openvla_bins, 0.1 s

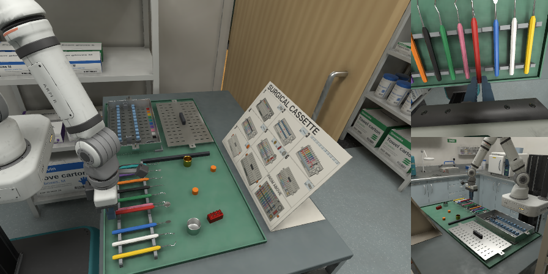R -248 198 675, -10 80 60, 29 59 -75, 8. Base. Camera 640, 10 -79 -60

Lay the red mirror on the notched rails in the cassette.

124 112 136 128 128 128 0 128 128 128
